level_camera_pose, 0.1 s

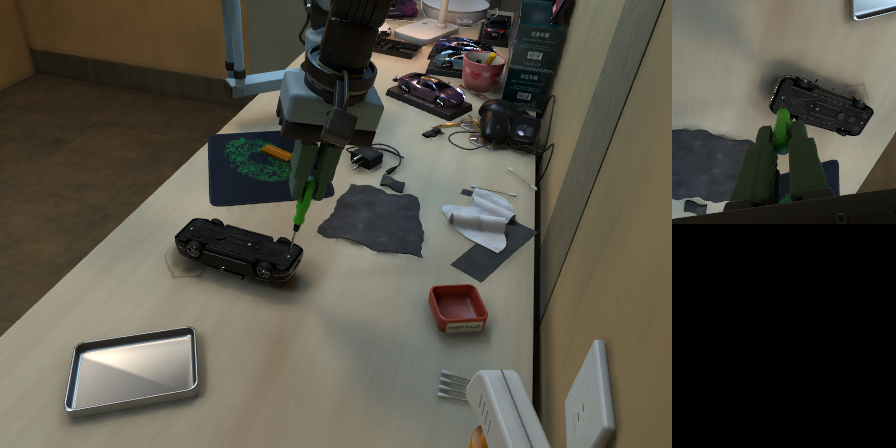R -19 329 513, -22 97 8, -96 -20 -22, 14. Camera 484, 2 60 80, 100 -4 0
R495582378478597508404480478014

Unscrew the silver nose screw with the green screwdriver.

R495584378478597508404481478007
